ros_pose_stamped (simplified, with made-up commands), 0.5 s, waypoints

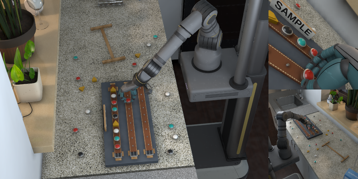R 468 232 43, 0 0 -100, 98 -17 0, 18, tips 13 23 104, 20 54 105, 5 54 105. Base. Camera 526 1553 1481, -5 -69 -72, -100 9 -3
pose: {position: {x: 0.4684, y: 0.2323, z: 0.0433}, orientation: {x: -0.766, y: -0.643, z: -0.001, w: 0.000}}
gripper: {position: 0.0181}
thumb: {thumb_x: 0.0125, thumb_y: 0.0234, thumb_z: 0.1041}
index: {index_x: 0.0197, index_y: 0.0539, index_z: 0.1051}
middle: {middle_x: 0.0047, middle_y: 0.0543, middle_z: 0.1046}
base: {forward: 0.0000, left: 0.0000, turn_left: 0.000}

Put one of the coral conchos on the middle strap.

pose: {position: {x: 0.4689, y: 0.2327, z: 0.0376}, orientation: {x: -0.766, y: -0.643, z: -0.001, w: 0.001}}
gripper: {position: 0.0034}
thumb: {thumb_x: 0.0135, thumb_y: 0.0356, thumb_z: 0.1007}
index: {index_x: 0.0189, index_y: 0.0480, index_z: 0.1037}
middle: {middle_x: 0.0051, middle_y: 0.0492, middle_z: 0.1025}
base: {forward: 0.0002, left: 0.0000, turn_left: 0.001}
